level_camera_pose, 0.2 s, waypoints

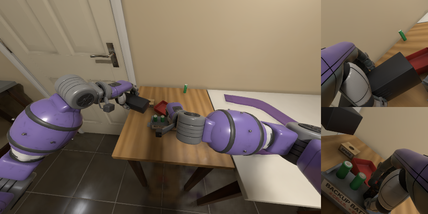R 44 388 322, -4 95 30, -11 -31 95, 23, tips 15 25 124, 24 64 125, 6 64 125, -10 41 66. L -126 313 362, 15 94 29, -43 33 -84, 51, tips 15 -12 124, 21 -78 125, 4 -78 125, -12 -80 121. Camera 451, 0 70 72, 100 0 0
R511597330496595530489469595023t500500500i500500500m500500500r500500500 L468578340515594529457533416051t500500500i500500500m500500500r500500500

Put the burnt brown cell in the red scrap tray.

R511597330496595531489469595014t500505500i500495500m500495500 L468578340515594529457533416036t501468493i499518496m500510497r500504499
